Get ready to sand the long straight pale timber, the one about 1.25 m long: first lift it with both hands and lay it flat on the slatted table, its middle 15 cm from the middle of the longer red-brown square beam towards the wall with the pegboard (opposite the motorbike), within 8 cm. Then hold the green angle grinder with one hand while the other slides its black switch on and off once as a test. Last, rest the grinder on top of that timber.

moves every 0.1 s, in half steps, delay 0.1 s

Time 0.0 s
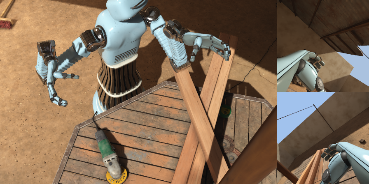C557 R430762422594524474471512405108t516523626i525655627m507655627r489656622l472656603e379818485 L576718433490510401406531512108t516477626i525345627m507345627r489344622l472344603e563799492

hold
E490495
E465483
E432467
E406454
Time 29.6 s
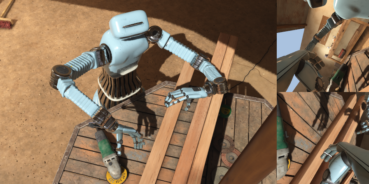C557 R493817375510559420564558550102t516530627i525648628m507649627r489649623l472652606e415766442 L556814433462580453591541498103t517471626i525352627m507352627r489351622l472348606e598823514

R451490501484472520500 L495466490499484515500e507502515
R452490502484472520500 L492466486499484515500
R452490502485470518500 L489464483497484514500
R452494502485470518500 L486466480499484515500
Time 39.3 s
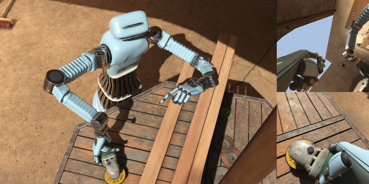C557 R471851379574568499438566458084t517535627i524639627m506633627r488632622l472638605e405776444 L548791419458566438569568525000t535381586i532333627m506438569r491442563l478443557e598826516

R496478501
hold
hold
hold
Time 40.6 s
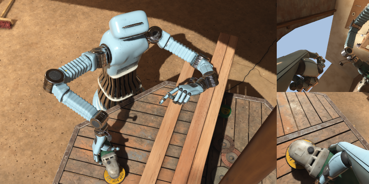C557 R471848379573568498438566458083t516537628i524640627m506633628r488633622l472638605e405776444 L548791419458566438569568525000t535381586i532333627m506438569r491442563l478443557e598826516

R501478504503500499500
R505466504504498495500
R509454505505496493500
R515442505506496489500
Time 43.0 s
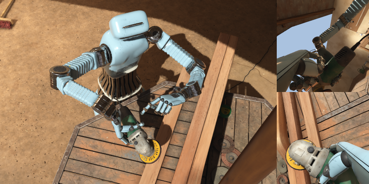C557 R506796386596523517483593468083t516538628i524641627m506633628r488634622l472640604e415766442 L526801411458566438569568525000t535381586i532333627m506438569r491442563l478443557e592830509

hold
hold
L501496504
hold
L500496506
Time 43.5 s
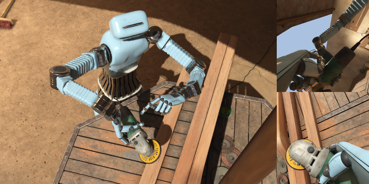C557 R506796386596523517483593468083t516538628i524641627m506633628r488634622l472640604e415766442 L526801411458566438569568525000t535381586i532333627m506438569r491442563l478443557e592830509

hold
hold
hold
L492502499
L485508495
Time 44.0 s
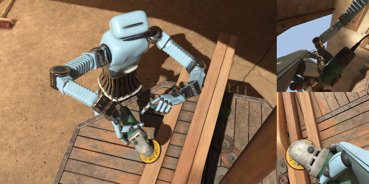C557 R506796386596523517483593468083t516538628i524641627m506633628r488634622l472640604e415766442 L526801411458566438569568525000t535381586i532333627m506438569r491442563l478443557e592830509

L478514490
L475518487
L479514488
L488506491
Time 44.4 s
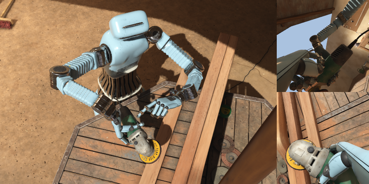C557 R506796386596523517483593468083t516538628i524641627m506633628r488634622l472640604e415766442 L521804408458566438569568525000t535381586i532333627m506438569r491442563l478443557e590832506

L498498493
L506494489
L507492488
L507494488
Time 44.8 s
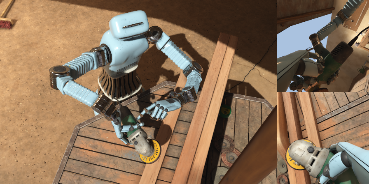C557 R506796386596523517483593468083t516538628i524641627m506633628r488634622l472640604e415766442 L522805405458566438569568525000t535381586i532333627m506438569r491442563l478443557e588832504

L505494491
L507494494500498500500
hold
hold
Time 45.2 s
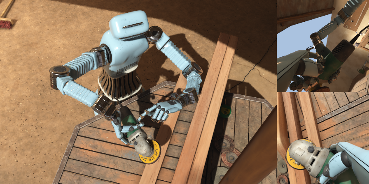C557 R506796386596523517483593468082t516538628i524641627m506633628r488634622l472640604e415766442 L523804403458566438569568525000t535381586i533333627m506438569r491442563l478443557e586832502

hold
hold
Rr501496500l500495503
hold
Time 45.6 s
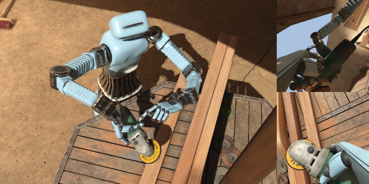C557 R506796386596523517483593468082t516538628i524641627m506633628r488634622l472640604e415766442 L523804402458566438569568526000t535381586i532333627m506438569r491442563l478443557e587831502

hold
hold
L501496509
L507492511
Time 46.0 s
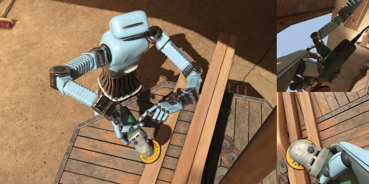C557 R506796386596523517483593468082t516539628i524641627m506633628r488634622l472641604e415766442 L523804403458566438569568526000t535381586i532333627m506438569r491442563l478443557e587831502

L519488507
L526484499e506486500
L527484484
L521488471
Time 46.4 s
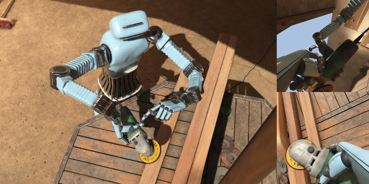C557 R506796386596523517483593468082t516539628i524641627m506633628r488634622l472641604e415766442 L527802402458566438569568526000t535381586i532333627m506438569r491442563l478443557e588830503

Rl500496502 L510494467
L501498473
L491502484
L486504493
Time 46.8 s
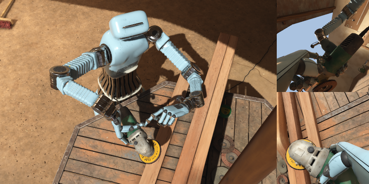C557 R506796386596523517483593468082t516539628i524641627m506634628r488634622l472641604e415766442 L529801395458566438569568525000t535381586i532333627m506438569r491442563l478443557e584827497

L486504503
L490500511
L491500518
L490500522
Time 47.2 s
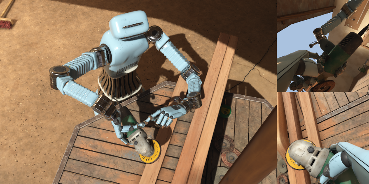C557 R506796386596523517483593468082t515539628i524641627m506634628r488635622l472641604e415766442 L526803395458566438569568526000t535381586i531333627m506438569r491442563l478443557e583828497

L491500520i502500500
L492498516i503500500
hold
L497498508
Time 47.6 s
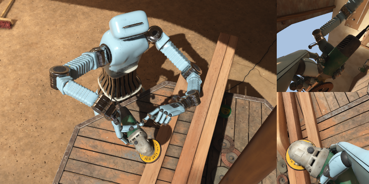C557 R506796387596523518483593468082t515539628i524641627m506634628r488635622l472642604e415766442 L525803398459566437568568526000t535381586i530334627m506438569r491442563l478443557e585830499

Li503499500
hold
hold
Li504499499
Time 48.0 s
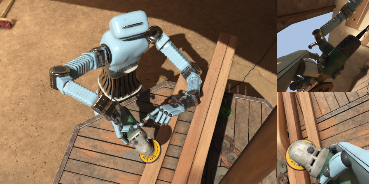C557 R506796387596523518483593468082t515539628i524641627m506634628r488635622l472642604e415766442 L525803398458566437568568527000t535381586i531333628m506438569r491442563l478443557e585830499

hold
Li504498498
Li504499499
Li504499499
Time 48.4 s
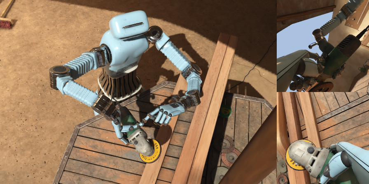C557 R506796387596523518483593468082t515539628i524641627m506634628r488635622l472642604e414766442 L525803398459566437568568527000t535381586i531333627m506438569r491442563l478443557e585830499

L497496508
hold
hold
hold
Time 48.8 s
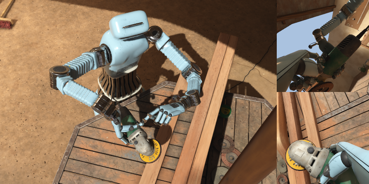C557 R506796387596523518483593468082t515539628i524641627m506634628r488635622l472642604e414766442 L525803398459566437568568527000t535381586i532333627m506438569r491442563l478443557e585830499

hold
hold
hold
hold
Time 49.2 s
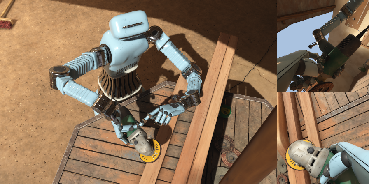C557 R506796387596523518483593468082t515539628i524641627m506634628r488635622l472642604e414766442 L525803398459566437568568527000t535381586i532333627m506438569r491442563l478443557e585830499

hold
hold
hold
hold
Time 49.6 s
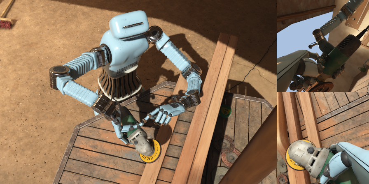C557 R506796387596523518483593468082t515539628i524641627m506634628r488635622l472642604e414766442 L525803398459566437568568527000t535381586i532333627m506438569r491442563l478443557e585830499

hold
hold
L503492510
L510488514
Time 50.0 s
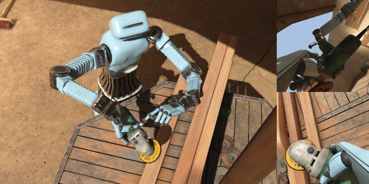C557 R506796387596523518483593468082t515539628i524641627m506634628r488635622l472642604e414766442 L525803398459566437568568527000t535381586i532333627m506438569r491442563l478443557e585830499

L521480523i503500499e517488512
L534474534i501500499e526486522
L549468548500500500500i498500500e534488536
R502490507503502503500 L557468559502498501500i497500501e540490549
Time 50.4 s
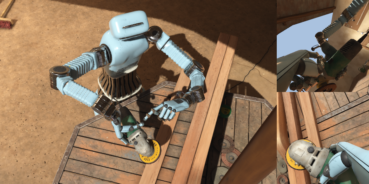C557 R506796386596523517483593468082t515539628i524641627m506634628r488635622l472641604e415766442 L531799403458566438569568526000t535381586i535333626m506438569r491442563l478443557e589828502

R509490512502508507500 L561474567504494501500e544492565
R517490517500514511500 L561484571507490505500
R526488522502520513500 L564492576508486507500
R533488527502526518500 L563500578511482506500
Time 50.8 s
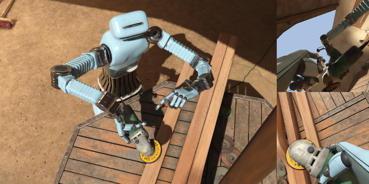C557 R509796388596528510477592470082t515539628i524641627m506634628r489635622l472641604e416764442 L545795417461568438565568533000t535381586i532333627m506438569r491442563l478443557e598826516

R538486531501530520500 L563504578512482507500e536488607
R540486531501532520500 L563504578512482509500e529484608
R540488530501532520500e566456505 L564504576512482509500
R540492530501530520500e572458507 L564506576514482507500
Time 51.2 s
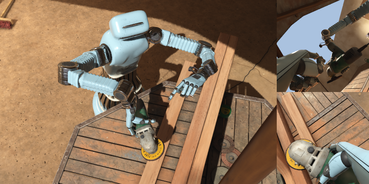C557 R517796393591540489459588477082t515539628i524641627m506634628r489635622l472641604e426757442 L559796434466571438555568548000t535381586i532333627m506438569r491442563l478443557e606825540

R540498530501530520500e574464508 L563504578512482507500
R540512530501530520500e579472505 L563504578512482507500
R541532528502528518500e580482504 L562506576512482507500
R539548527503528516500e580490504 L561506573512482507500
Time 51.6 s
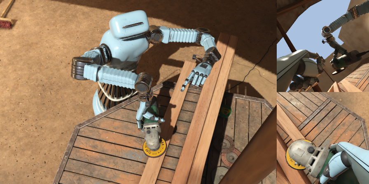C557 R527800397580552470443581488082t515539628i524641627m506634628r489635622l472641604e442750443 L573798450471575440544566561000t535381586i532333627m506438569r491442563l478443557e607820563

R539556527503526516500e582498502 L555504565512484507500
R538560529503526516500e587506502 L546502555509488505500
R538564529503526516500e590514503 L531500539508490503500
R539562527503524516500e590522505 L519500524506494502500
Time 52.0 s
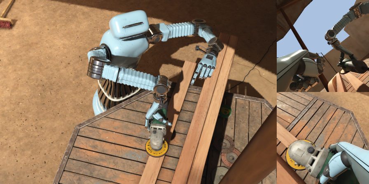C557 R536816402566560456433574501082t515539628i524641627m506634628r489635622l472641604e461749443 L585799463474578443533563570000t535381586i532333627m506438569r491442563l478443557e603818580

R535552526503522514500e583526507 L508498514
R528544523502520511500e573524510
R517528517501514509500 L499498504
R509512512502508505500
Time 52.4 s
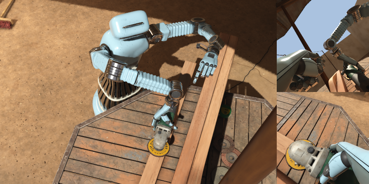C557 R543829406553566446427568512082t515539628i524641627m506634628r489635622l472641604e479755444 L587799465474579444532562572000t535381586i532333627m506438569r491442563l478443557e601817583

R502498507
R498492506502502501500
hold
hold
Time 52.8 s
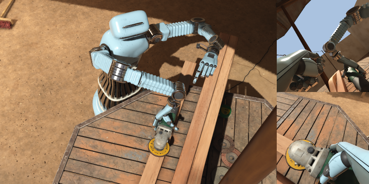C557 R544831406550567445427567514082t515539628i524641627m506634628r489635622l472641604e483757445 L586799465474579444532562572000t535381586i532333627m506438569r491442563l478443557e601817583

R496490505503502499500
hold
hold
hold
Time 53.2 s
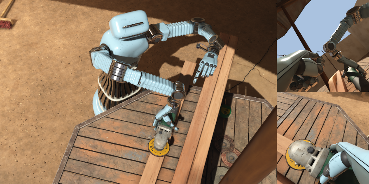C557 R544831406551567445427567514082t515539628i524641627m506634628r489635622l472641604e483757445 L586799465474579444532562572000t535381586i532333627m506438569r491442563l478443557e601817583

hold
hold
hold
hold
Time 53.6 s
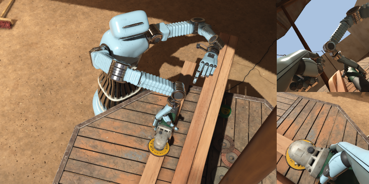C557 R544831406551567446427567514082t515539628i524641627m506634628r489635622l472641604e483757445 L586799465474579444532562572000t535381586i532333627m506438569r491442563l478443557e601817583

hold
R496494505
R496500505
R496510505501502503500
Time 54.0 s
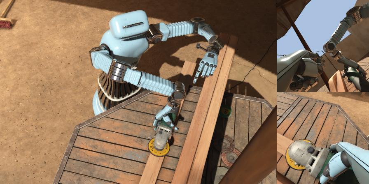C557 R544832407551567445427567514082t515539628i524641627m506634628r489635622l472641604e483757445 L586799465474579444532562572000t535381586i532333627m506438569r491442563l478443557e601817583

R496516505
R496520505
R496518505
R496512505
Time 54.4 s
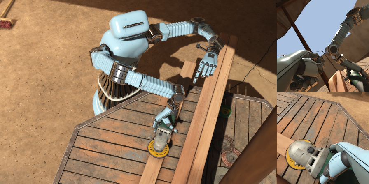C557 R544838407550567445427567514082t515539628i524641627m506634628r489635622l472641604e484759444 L586799465474579444532562572000t535381586i532333627m506438569r491442563l478443557e601817583

R496506505
R496502505
R496504505
hold
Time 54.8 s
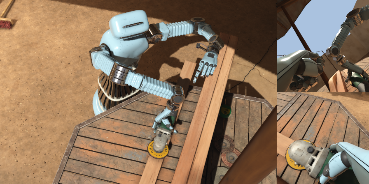C557 R544840407550567445427567514082t516538628i524641627m506633628r489634622l472641605e485760443 L586799465474579444532562572000t535381586i532333627m506438569r491442563l478443557e601817583

hold
R499502504
R497492503
hold
hold
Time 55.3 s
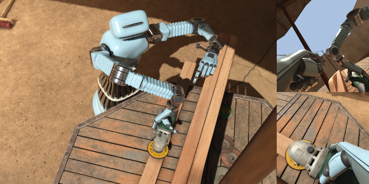C557 R544840407550567446426566514082t517538628i525641627m507633628r489634622l472640605e485760443 L586799465474579444532562572000t535381586i532333627m506438569r491442563l478443557e601818583

hold
R497490503502502501500
hold
hold
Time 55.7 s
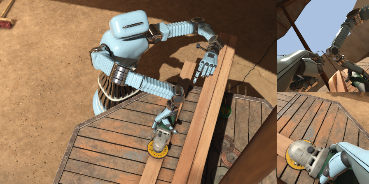C557 R544840407549568446426566515082t516538628i524641627m507633628r489634622l472640605e485760443 L586799465474579444532562572000t535381586i532333627m506438569r491442563l478443557e601817583

hold
R497490503502502501500
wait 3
Rt500514501i500486502m500491499r500497500l500497502
R499502502498498499500t500507501i500493501m500496500r500498500l500498501
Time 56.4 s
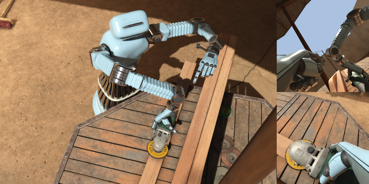C557 R544840407549568445426566515082t516538628i524641627m507633628r489634622l472641605e485760443 L586799465474579444532562572000t535381586i532333627m506438569r491442563l478443557e601817583

R501508503496498499500t500500501i500500501m500500501r500501500l501500500
R499510502t500499501i500502500m500502500r500502500l500502500
R499508502t500496499i500504500m500505500r500505500l500501501
Rt499490499i500509500m500518499r500518500l499512500
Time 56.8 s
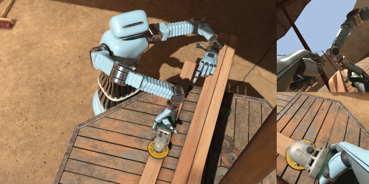C557 R544840407550566445427567513086t516536629i524642627m507634628r489635622l473642605e485760443 L586799465474579444532562572000t535381586i532333627m506438569r491442563l478443557e601817583

Rt500487497i500510500m500517499r500521499l499516496
Rt500488498m500515499r500521498
Rt500496499m500510499r499520496l500501500
R493518502m499511498r498521495l500497502
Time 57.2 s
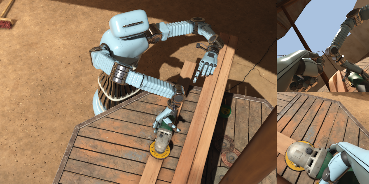C557 R545839407551566445427567513108t516523626i525653627m507648628r490643624l472658601e485760443 L587799466475579444532562572000t535381586i532333627m506438569r491442563l478443557e601817583

R491520501m499511498r498522494l500497502
Rt500501500m499510498r497522493
Rt500501500m499510498r497524493
Rm499511497r497525492
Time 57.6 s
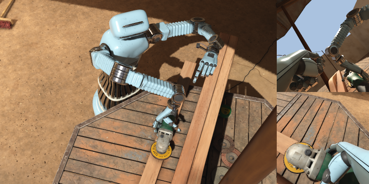C557 R545838407551566445427567514108t516524627i525653627m507650628r490645624l472654604e485760443 L586799466474579444532562572000t535381586i532333627m506438569r491442563l478443557e601817583

Rr496526491
Rr496527490
R489526500m499509498r496528489
Rr496529488
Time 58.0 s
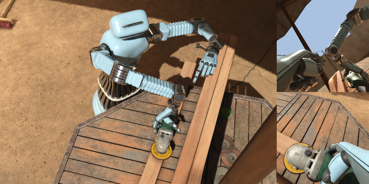C557 R545838407551566445427567514108t516525627i525653627m507654627r490647625l472654604e485760444 L586799466474579444532562572000t535381586i532333627m506438569r491442563l478443557e602817583

R489526502r495529487
R487522506r495529487
R481514510m499506499r495529487
R476504519m499504499r495528487
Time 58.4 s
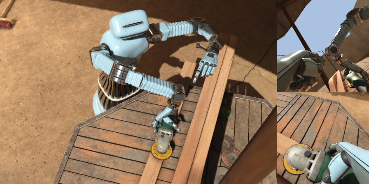C557 R544837407550566445427567514108t516525627i525653627m506658626r490653622l472654604e485760444 L586799466474579444532562572000t535381586i532333627m506438569r491442563l478443557e601817583

R471490526m499501500r494524488
R469466527m500495501r499499501
R467444533m501493502r503482508
R462440535500500500500r504480509
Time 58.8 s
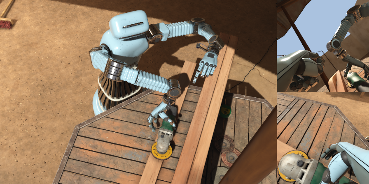C557 R538832413550566445427567513108t516525627i524653627m506657626r485673614l472654604e479755445 L586799465474579444532562572000t535381586i532333627m506438569r491442563l478443557e602818583

R451442535r503485506
R437450539
R423462542e421478501
R420474539e417496489
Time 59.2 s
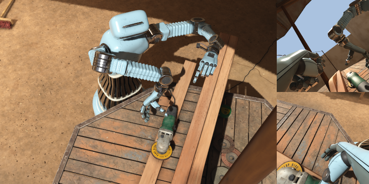C557 R527820421551566444427567513108t516525627i524653627m506654628r489654622l472654604e467746448 L586799466474579444532562572000t535381586i532333627m506438569r491442563l478443557e601818583

R422482533e422506486
R440488525e443506492
R462494518
R479498510
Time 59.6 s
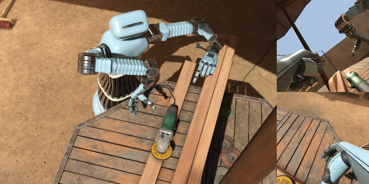C557 R512816428551566444427567513108t516525627i524653627m506654628r489654622l472654604e450745446 L586799465474579444532562572000t535381586i532333627m506438569r491442563l478443557e601818583

R492500504
hold
hold
hold
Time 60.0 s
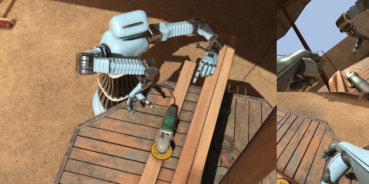C557 R510816428550566445427567514108t516525627i524653627m506654628r489654622l472654604e448745446 L586799465474579444532562572000t535381586i532333627m506438569r491442563l478443557e601817583

hold
hold
R499500497
hold
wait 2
